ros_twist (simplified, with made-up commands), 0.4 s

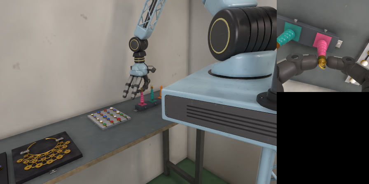R 613 -228 112, 1 1 -100, -3 100 1, 12, tips 0 -20 158, 30 116 164, 0 15 159, -30 114 165. Base. Camera -55 582 457, 62 -72 -31, -77 -63 -7

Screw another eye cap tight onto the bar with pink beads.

twist: {linear: {x: 0.002, y: -0.002, z: 0.002}, angular: {x: 0.01, y: 0.01, z: -2.05}}
gripper: {position: 0.008}
thumb: {thumb_x: 0.000, thumb_y: 0.003, thumb_z: -0.001}
index: {index_x: 0.000, index_y: -0.004, index_z: 0.003}
middle: {middle_x: 0.000, middle_y: 0.000, middle_z: 0.000}
ring: {ring_x: 0.000, ring_y: -0.005, ring_z: 0.002}
cmd_vel: {linear: {x: 0.000, y: 0.000}, angular: {z: 0.000}}
